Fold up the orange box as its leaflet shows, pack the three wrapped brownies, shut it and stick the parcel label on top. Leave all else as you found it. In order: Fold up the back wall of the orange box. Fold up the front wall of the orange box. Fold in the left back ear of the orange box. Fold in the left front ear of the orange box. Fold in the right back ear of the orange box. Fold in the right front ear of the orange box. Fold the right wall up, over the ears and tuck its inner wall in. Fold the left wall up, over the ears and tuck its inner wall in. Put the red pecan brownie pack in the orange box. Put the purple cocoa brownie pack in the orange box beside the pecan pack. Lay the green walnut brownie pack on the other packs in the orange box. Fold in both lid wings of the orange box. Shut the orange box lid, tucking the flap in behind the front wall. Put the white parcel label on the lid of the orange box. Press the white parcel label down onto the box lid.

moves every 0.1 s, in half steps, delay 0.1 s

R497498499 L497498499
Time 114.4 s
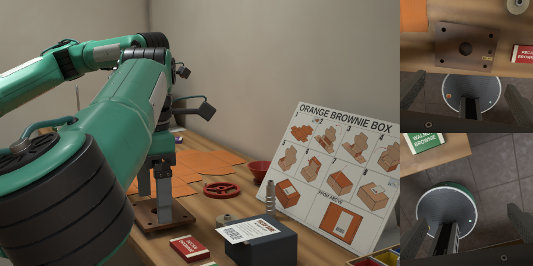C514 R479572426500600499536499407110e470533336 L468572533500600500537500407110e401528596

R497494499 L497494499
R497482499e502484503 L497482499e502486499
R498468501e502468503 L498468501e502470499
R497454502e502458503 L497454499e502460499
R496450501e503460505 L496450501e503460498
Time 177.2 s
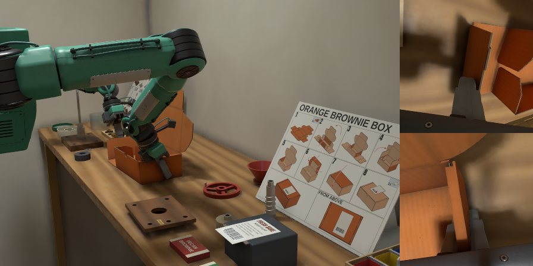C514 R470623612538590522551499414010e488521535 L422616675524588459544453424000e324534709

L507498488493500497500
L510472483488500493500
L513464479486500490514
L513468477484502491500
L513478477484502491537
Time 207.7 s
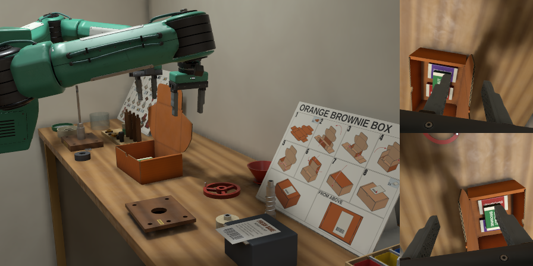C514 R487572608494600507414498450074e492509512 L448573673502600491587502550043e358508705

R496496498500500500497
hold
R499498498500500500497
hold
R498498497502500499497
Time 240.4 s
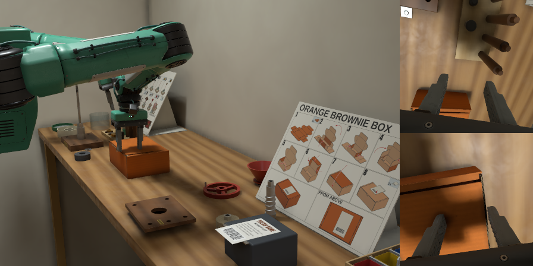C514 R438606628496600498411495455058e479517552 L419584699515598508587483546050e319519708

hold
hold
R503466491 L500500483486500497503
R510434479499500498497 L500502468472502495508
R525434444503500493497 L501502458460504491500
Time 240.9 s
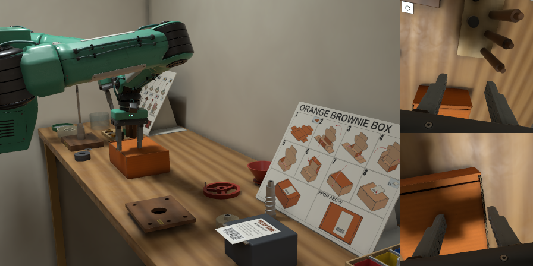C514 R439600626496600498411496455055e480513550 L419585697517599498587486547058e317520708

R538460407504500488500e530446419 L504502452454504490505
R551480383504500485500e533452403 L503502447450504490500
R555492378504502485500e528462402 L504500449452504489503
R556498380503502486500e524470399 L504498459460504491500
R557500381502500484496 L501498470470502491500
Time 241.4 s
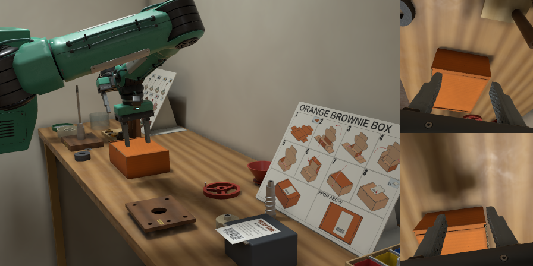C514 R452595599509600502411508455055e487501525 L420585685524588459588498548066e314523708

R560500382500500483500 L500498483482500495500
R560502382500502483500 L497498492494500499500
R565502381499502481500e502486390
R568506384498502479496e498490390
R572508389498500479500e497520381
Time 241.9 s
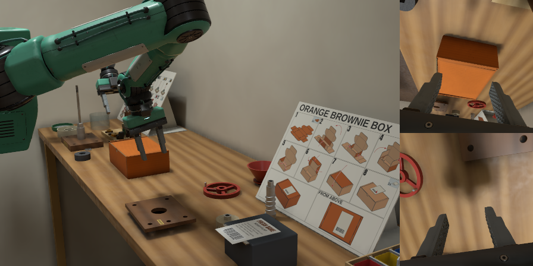C514 R466595571523597503413521456047e490497501 L420585683526584452588500547066e313524708

R575512389495502479500e499564363
R579518388494502477500e491588359
R583522391493502476496e479582369
R581528395493502476500e467580377
R579532396493502476500e457574387
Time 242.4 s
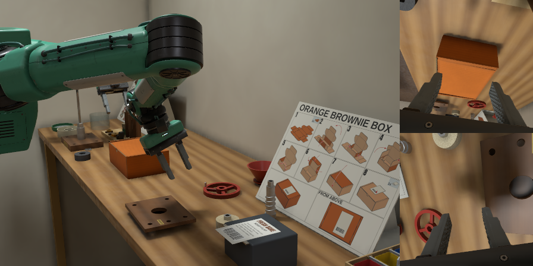C514 R486600543541591499418536456043e487511466 L420585683526584452588500547066e313524708

R574534395496502476500e444566386
R567530389497502478497
R553518382502500482500e408542379
R541504378507498486500
R526490374512498489500
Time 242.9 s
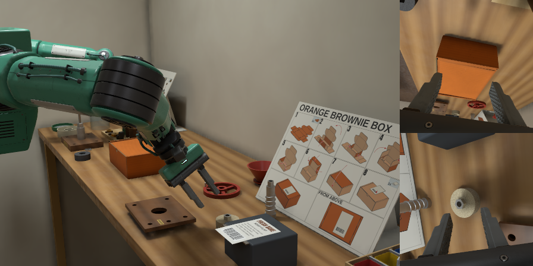C514 R503607515556583498425550456040e470527434 L420586683526584452588500547066e314524708

R513476373513496491497
R502468375515496494500e319520398
R496464377519494497500e310516419
R489470380526492492500e308510444
R481484387530492487500e316504463
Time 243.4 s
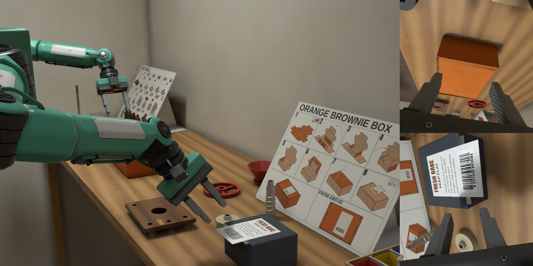C514 R505600481561578516431562463037e415533402 L420585683526584452588500547066e314524708

R478504414530492480500e353504483
R479522447529492478500e401510497
R484522477517496486500e450510500
Re487506502
L500500500
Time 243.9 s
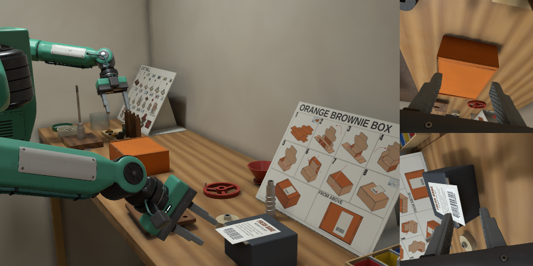C514 R501603468569564532442576473037e392535400 L420585683526584452588500547066e314524708

hold
hold
hold
R497498499 L494498499
R496498501 L494500499
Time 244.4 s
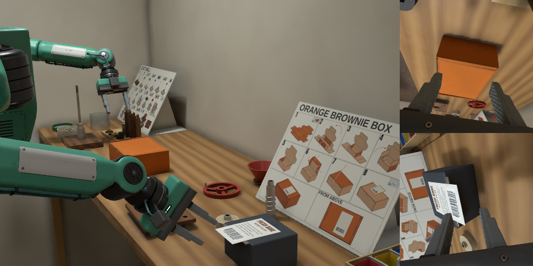C514 R501603468569565532441576473037e392535400 L420585683526584452588500547066e314524708

L496500501
hold
hold
hold
R516508506502498499500
R531516513502496499500
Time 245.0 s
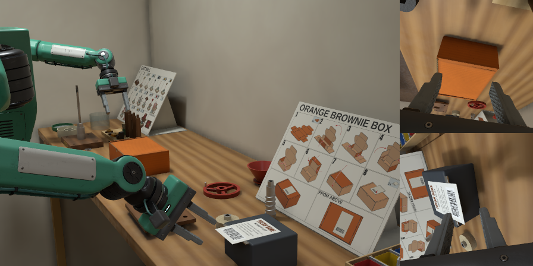C514 R501603468569565532441576473037e393535400 L419585683526584452588500547066e314524708

R540516519
R540512519500498500497
R533504516
R526498514499500498485
R518490509
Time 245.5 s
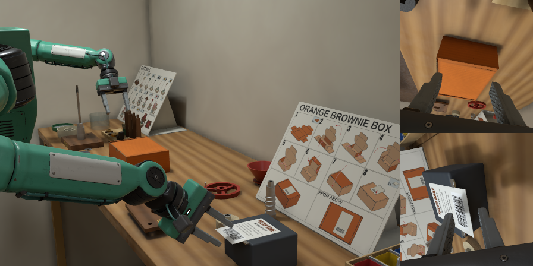C514 R511606473569564534442577472024e405538401 L420586683526584452588500547066e314524708

R514482507
R508486504500500500478
hold
hold
hold
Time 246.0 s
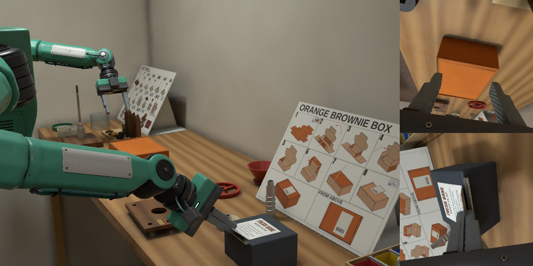C514 R513604474569564533442577472000e407538401 L420586683526584452588500547066e314524708

hold
hold
R496472498499500503500
R495442496e491474497
R491410497497498507500e482468495
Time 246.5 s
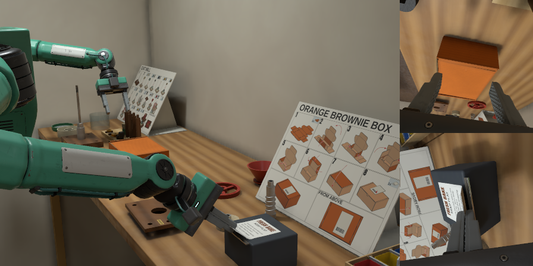C514 R514601474569565533441576473000e406535401 L420586683526584452588500547066e313524708

R487390506497498509500e489472498
R483410550499498513500e523484501
R479452594498498516500e566498508
R478482621498496516500e599500518
R475496628498498516500e613498525
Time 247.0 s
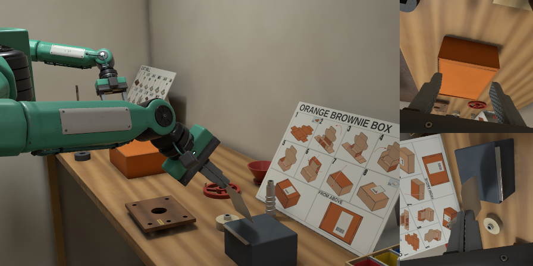C514 R509581486560572533434569470000e415531402 L419585683526584452588500547066e314524708

R471504628499498513500
R468502628498498511500
R464502626498498511500
R463502627500498510500
R460500626500498507500
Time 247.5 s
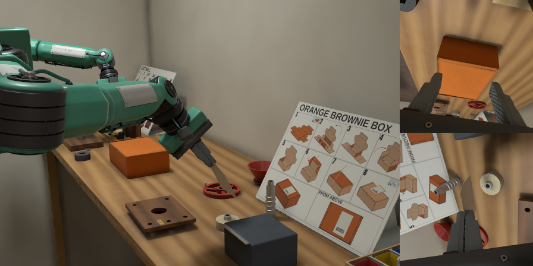C514 R502582519551580532427560467000e449528416 L419585683526584452588500547066e313524708

R456500624501498504500
R451498620e617492612
R448498620502498499500e610490626
R445496619502498496500e601492642
R443496616501500494500e590500651
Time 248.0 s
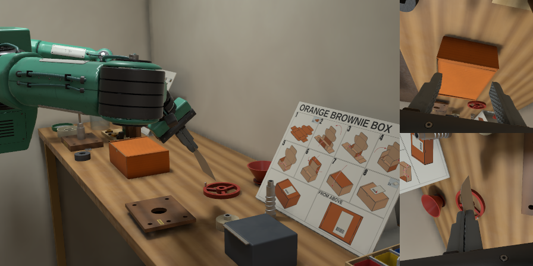C514 R490582552550580533427559466000e479526447 L419586683526584452588500547066e313524707

R440496615501500494500e577504663
R439496614503500493500e561500669
R438496615503500491500
R437494613503500491500
R435496611503500491500
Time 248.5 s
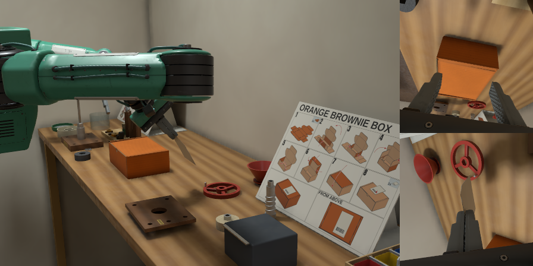C514 R475581582555576533431565467000e494527491 L419586683526584452588500547066e313524707

R435494611503500491500e498506668
R436494609502500489500e483502664
R436492609502500489500e471500657
R436492609503500491500e459492646
R436494609503500491500e445468644
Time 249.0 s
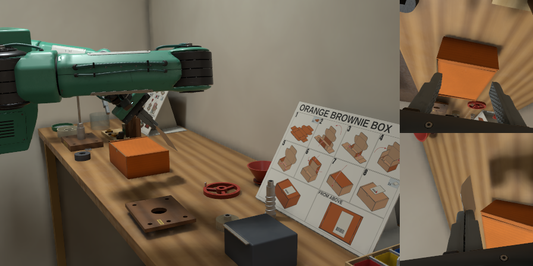C514 R461580609562571534437571468000e491528526 L419586683526584452588500547066e313524707

R439498609503500491500e441478630
R441502605503500491500e434478617
R450518580e441482591
R463530549502500496500e457494561
R481524518 Le506492501
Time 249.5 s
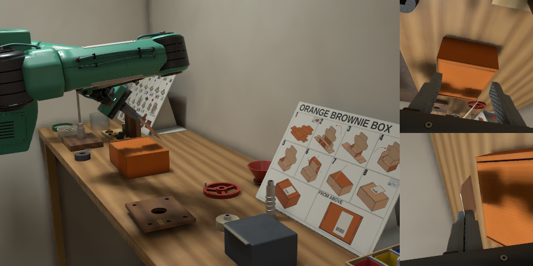C514 R446582637568565535443576470000e476522558 L419586684526584452588500547066e313525707

R494508502
hold
hold
hold
hold
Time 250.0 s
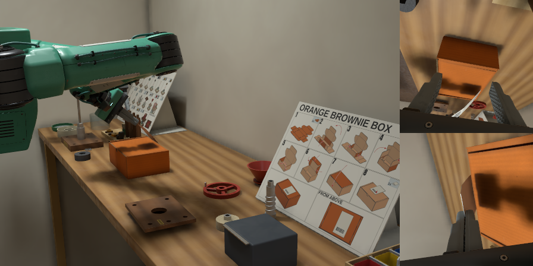C514 R444585639568564535443577471000e473522562 L419586683526584452588500547066e313524707

hold
R501498494
hold
hold
hold
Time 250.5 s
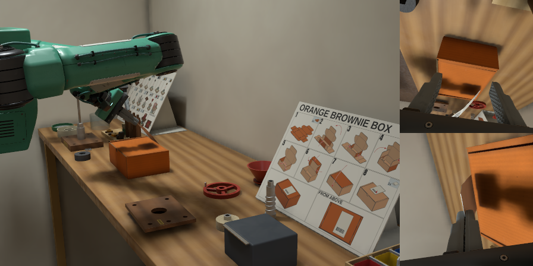C514 R444585639568564535443577471000e473522562 L419586683526584452588500547066e313524707

R491500497500502500500
R482504495
R485514496500502500500
R494522495
R496522493
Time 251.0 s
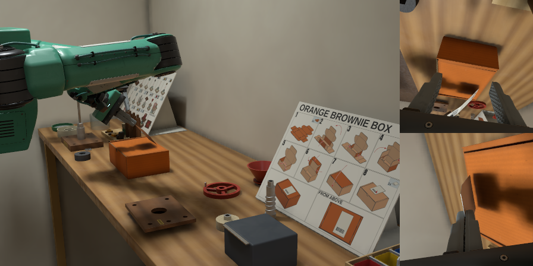C514 R442587639569564534443577471000e471525564 L419586683526584452588500547066e313524707

R493520493
R483524490
R477532487
R474540486
R477542487
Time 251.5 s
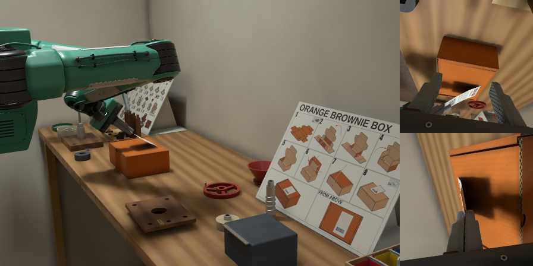C514 R438595637569564534443577471000e469530566 L419586683526584452588500547066e313524707

R482540488
R486532490500500500514
R493516493
R497504495
hold
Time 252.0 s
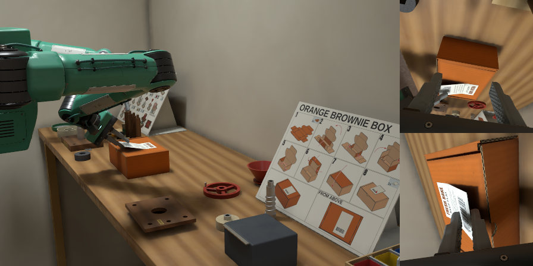C514 R435603635569564534443577471014e468534568 L419586683526584452588500547066e313524707

hold
hold
R485488474493500512500
R476480451488500525503
R497474435479500541500
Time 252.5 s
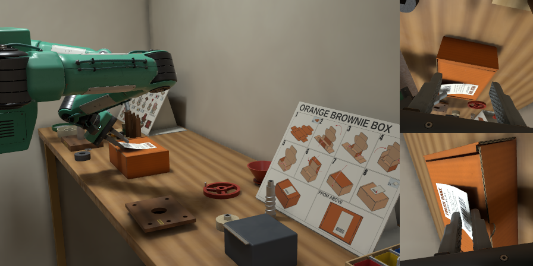C514 R433602632565569532439573469014e470534565 L419586683526584452588500547066e313524707

R527474429472500555506
R559474431469500562500e582508367
R578476433471500561506 L503500491501500502500
R587476429474500554500 L515506468511500505500
R585474418477500545508 L528514442521502510500
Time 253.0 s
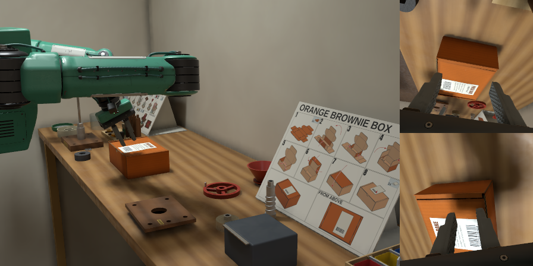C514 R444595615523597511414526457028e489535532 L420586682525585453588501548066e315524708

R580472407485500532500 L543520418530502516500
R572474400491500518505 L551524405537502519500
R560478411493500512500 L554526398540502519500e656460498
R544484434496502508500 L552526399537502519500e666454484
R522490465 L552530402534502518500e678460466
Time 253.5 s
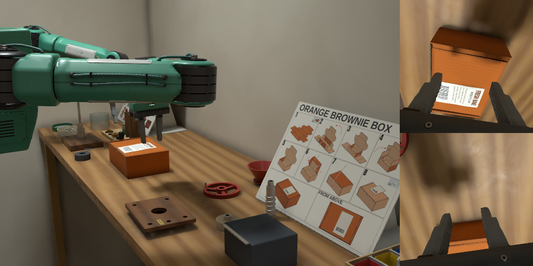C514 R463589593501600501411501455041e494533504 L432592660510597480589500546066e349515708

R505496487 L550538406530502516500e675476451
L542552419521502510500
L529560437511500505500
L514552464504500502500
L503534486
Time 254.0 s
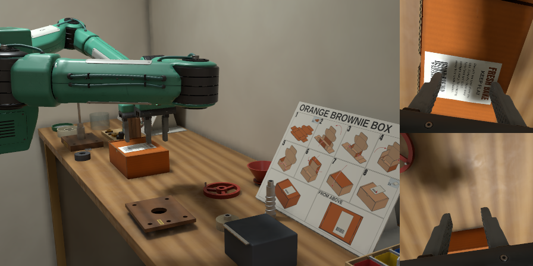C514 R465589590500600500410500456041e494533502 L443605640499600500590501544066e381515698

L496516498
L497504499
L497492499
L497480499499500503464
L497474499
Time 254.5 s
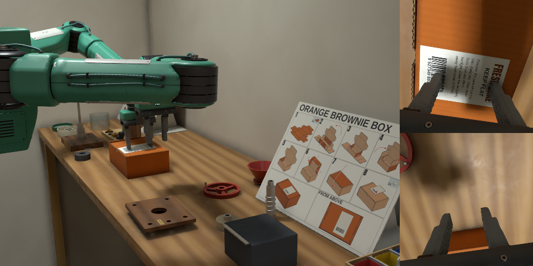C514 R465589590500600500410500456041e494533502 L443607639500600500590500544066e381515698

L497478499500500500460
L496488498500500500461
hold
hold
L500500500
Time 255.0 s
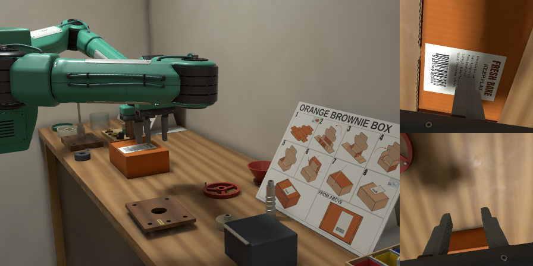C514 R465588590500600500410500456041e494533502 L443604639500600500590500544000e380514698

L497506499
L497514499
L497520499
L499522498
L499514498e506506498
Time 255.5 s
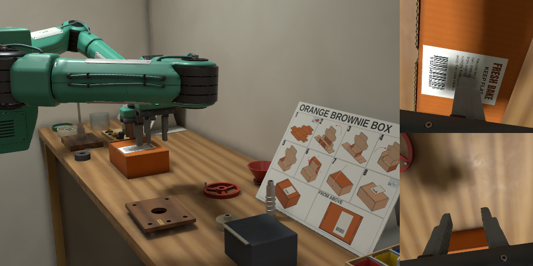C514 R465588590500600500410500456041e494533502 L443607640499600500590501544000e381516698

Le507496496
hold
hold
hold
hold
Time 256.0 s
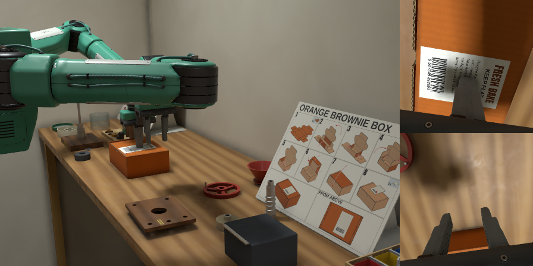C514 R465589590500600500410500456041e495533502 L443608640500600500590500544000e381515698

L497474499500500500510
L493442504500500500521
L482422524
L467422544500500500515
L453432563
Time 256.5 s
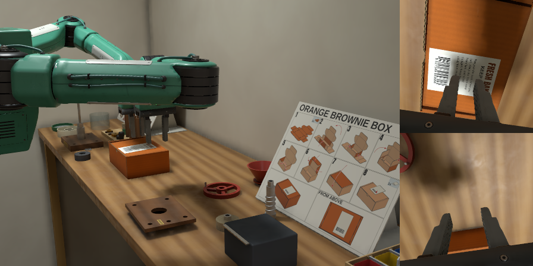C514 R465589590500600500410500456041e494533502 L440595644500600500590500544036e372509701

L447446572500500500516e408486528
L443454577e403490525
L447456575501500502508e407494520
L455462562e424500513
L465472545e447502507
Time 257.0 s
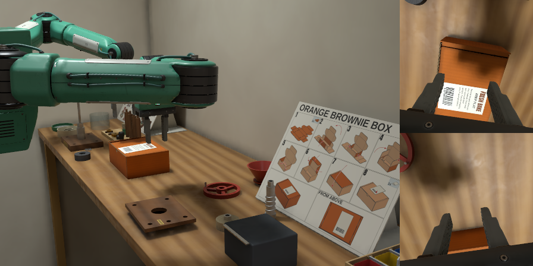C514 R464588590500600500410500456041e494533502 L427582663500600500590500544060e347507707

L480486523
L495494506
hold
hold
L498498497
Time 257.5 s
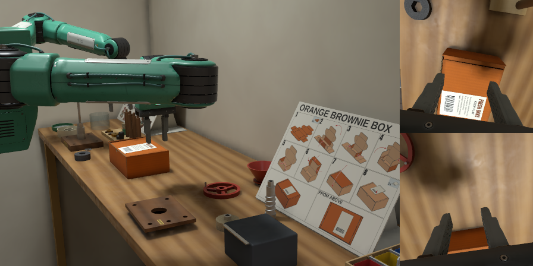C514 R465589590500600500410500456041e494533502 L425581667500600500590500544060e343507708

hold
hold
hold
hold
hold
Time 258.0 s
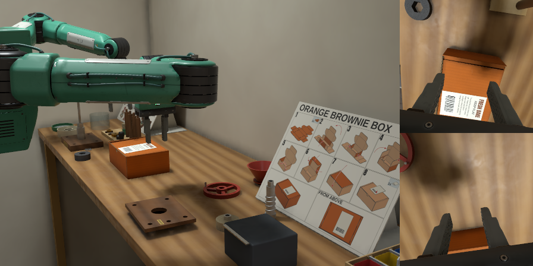C514 R464589590500600500410500456041e494533502 L424581667500600500590500544060e343507708

hold
hold
hold
hold
